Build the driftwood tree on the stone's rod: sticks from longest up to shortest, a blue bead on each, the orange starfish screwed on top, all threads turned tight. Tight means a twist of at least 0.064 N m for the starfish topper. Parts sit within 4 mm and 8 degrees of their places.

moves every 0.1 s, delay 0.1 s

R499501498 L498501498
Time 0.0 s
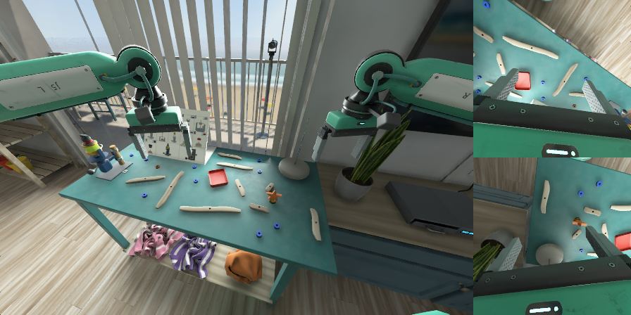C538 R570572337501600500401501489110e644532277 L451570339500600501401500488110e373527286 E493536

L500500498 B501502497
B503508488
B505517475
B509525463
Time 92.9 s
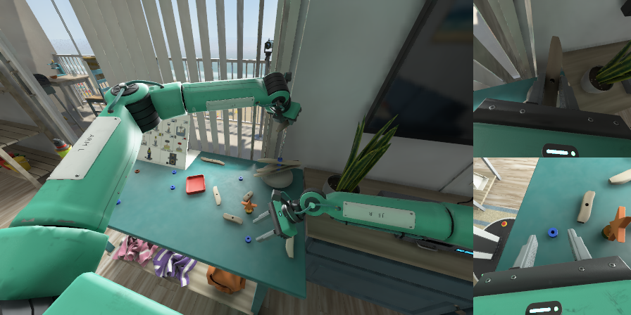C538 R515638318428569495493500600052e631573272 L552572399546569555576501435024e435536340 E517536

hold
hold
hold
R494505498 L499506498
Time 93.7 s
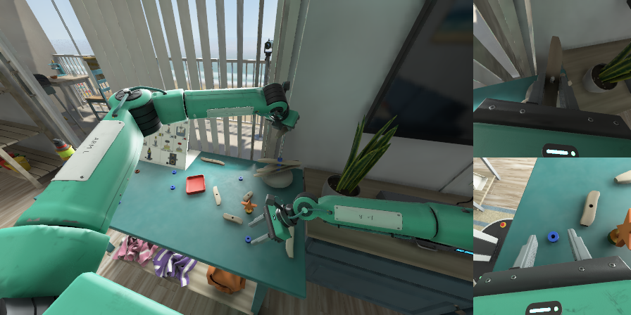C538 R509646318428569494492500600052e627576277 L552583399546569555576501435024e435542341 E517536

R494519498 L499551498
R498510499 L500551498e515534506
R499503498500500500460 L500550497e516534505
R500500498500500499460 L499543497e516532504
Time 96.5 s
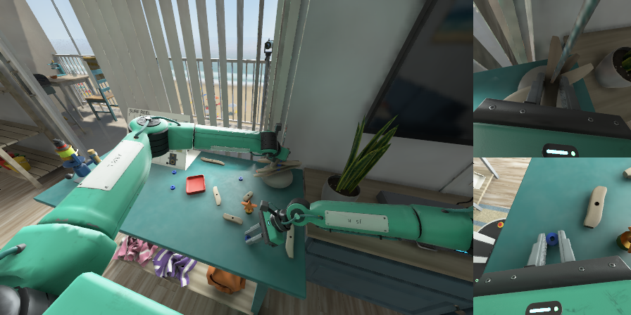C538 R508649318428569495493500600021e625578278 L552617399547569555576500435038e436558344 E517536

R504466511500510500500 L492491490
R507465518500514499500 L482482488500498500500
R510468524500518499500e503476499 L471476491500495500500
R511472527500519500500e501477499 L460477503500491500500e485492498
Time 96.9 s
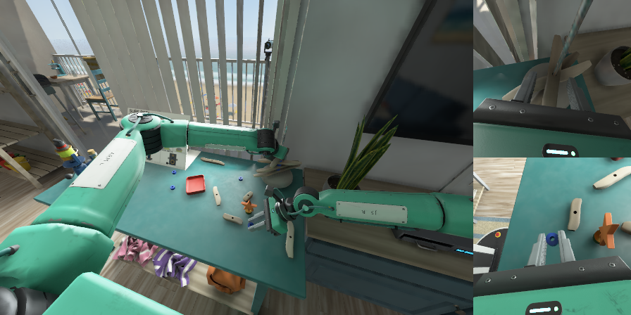C538 R511635324428569507510501600021e627567277 L546611396546569556578500437052e431556343 E517536

R511474526501518500500e500480499 L454481517499487500500
R511475527501519499500e497479501 L452485525499483501500
R511476525500519499500e494480502 L453491524500482501500
R512475525500519500500 L456495522500481500500
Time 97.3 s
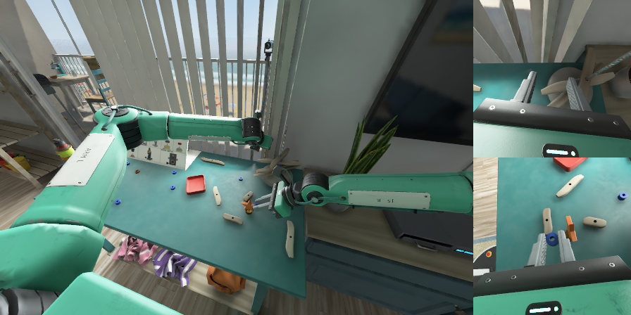C538 R517622338434570529540500592021e627546275 L525603405531569565591500458052e417550341 E517536

R512475524500519500500 L460499520500480500500
R512476524500519499500 L465502518500480501500
R513477524500520499500e490487505 L468506516500481501500
R513476524500520500500e490489505 L471509513501481500500
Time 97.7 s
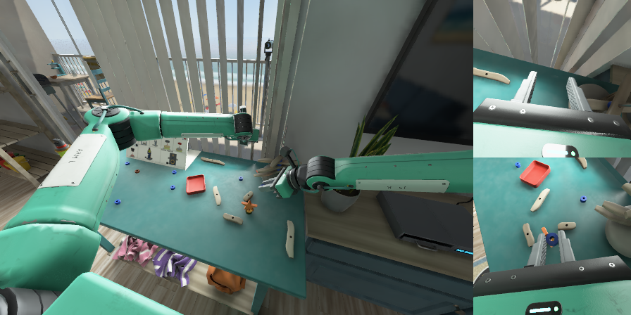C538 R523612349443570544561500579021e625536274 L510603413513570570598500482052e415550340 E517536

R514475524500520500500e489491506 L472511512501480500500
R514476524500519500500e488493508 L475513509500481501500
R515476525500519500500e487493509 L477514508500481501500
R515476525500519500500e485493510 L479516508500480500500
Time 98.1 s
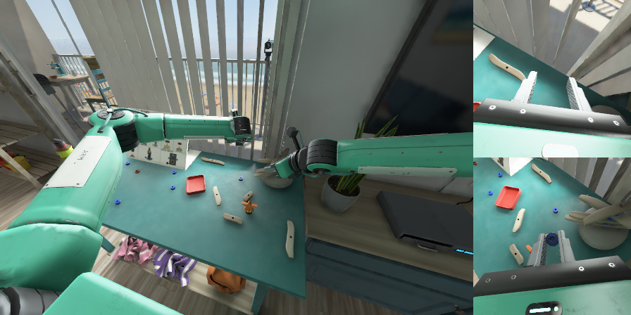C538 R530601361459570559582500558021e623529273 L499608419492569571599500511052e416552341 E517536

R515475524500519500500e484494511 L480517507500481500500
R515475524500519500500e482494513 L481518506500481500500
R515475524500519500500e480495514 L481518505500481501500
R515475524500519500500e478496515 L482518505500481501500
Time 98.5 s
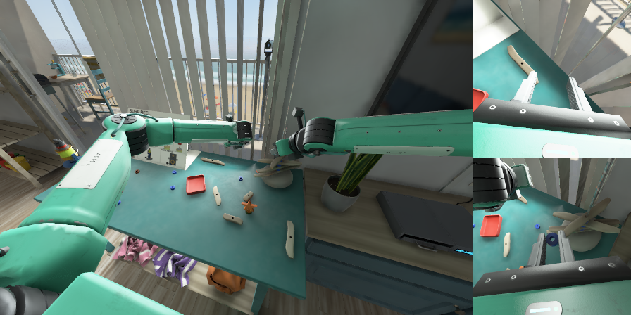C538 R537589373477570568595500532021e618522273 L490616423472570566592500539052e421556342 E517536

R516475524500519500500 L482519504500481500500
R516474524500519499500 L482518504501481500500
R516475522500519499500 L481518504500480500500
R515476521501518500500 L482519504500480500500
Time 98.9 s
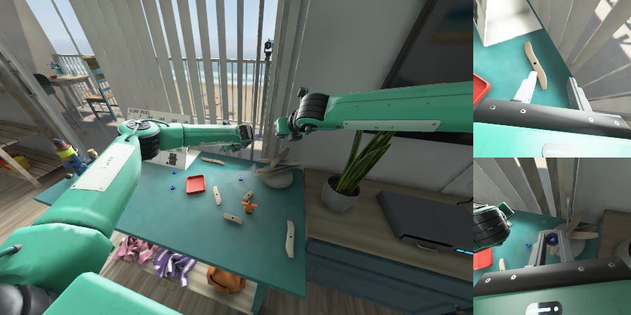C538 R544578384497570572600500504021e611516275 L482623426454569555577500564052e427561343 E517536

R513480518501516500500 L482518503500481501500
R509485513500512500500 L483518502500481501500
R506490507500507500500 L486519501500482500500
R503495502 L490518499500485500500
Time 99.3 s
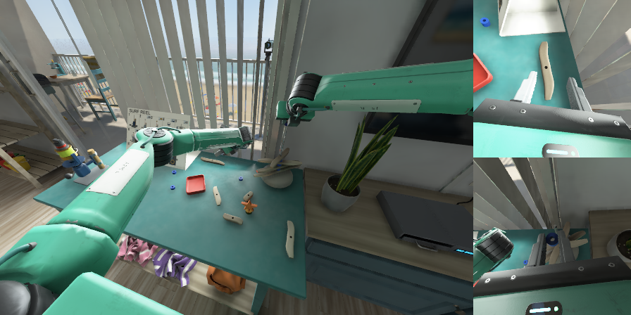C538 R549570391512570571599500483021e603512278 L475631428440570539555501584052e436568344 E517536

L495518496499487500500
L501513493499492500500
L506509491499498500500
L510506490499502499500
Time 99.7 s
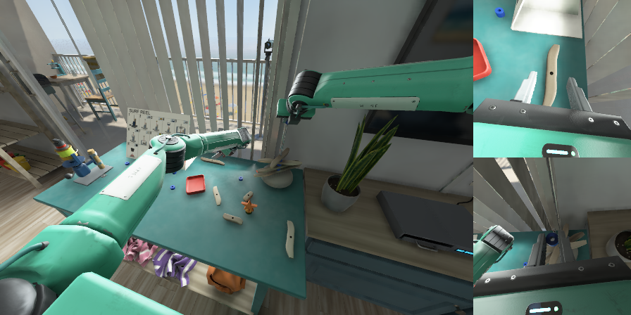C538 R550569392513569571598500482021e602512278 L469637430433569526536500593052e444573343 E517536

hold
hold
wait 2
L515504490
L516503490
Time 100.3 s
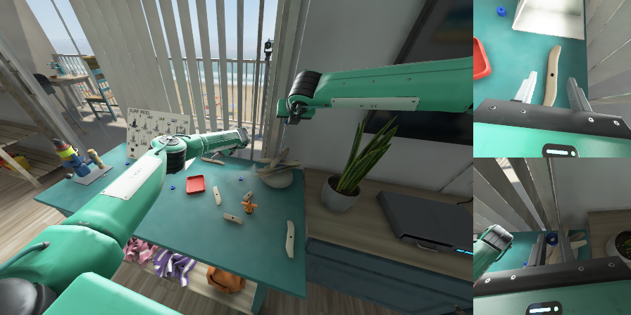C538 R550569392513569571598500482021e602512278 L468638430433570525535500594052e445574343 E517536

hold
L516503489
hold
hold
R502501506e489516517
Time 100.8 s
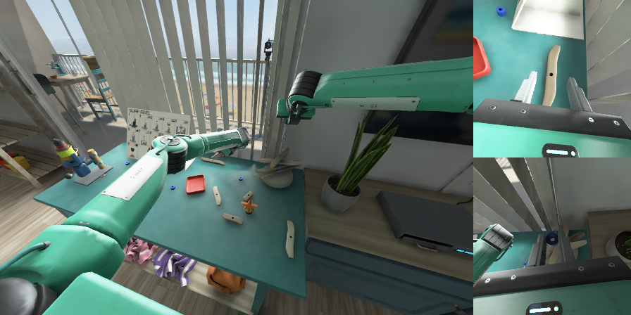C538 R550569392513569571598500482021e602512278 L469637430433570525534500594052e445574343 E517536

R505503513500501500500e487520521
R504503513
R503503509 L515504489498505500500
R502503504
